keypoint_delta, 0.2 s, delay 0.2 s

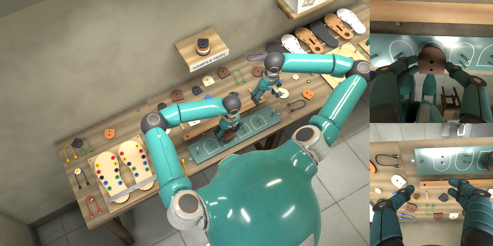R 264 1325 816, 0 100 0, -88 0 -48, 68, tips 0 -43 145, 12 42 147, -12 42 147. L 106 1407 687, -1 100 -1, 89 1 45, 52, tips 0 35 145, 12 -34 146, -12 -33 147. Base. Camera 1475, -5 88 47, 100 6 0

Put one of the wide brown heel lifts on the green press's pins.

R500500500497500498504500502t500500500i500500500m500500500 L500510500487500493514500506t500491498i500508499m500507499 B500500500
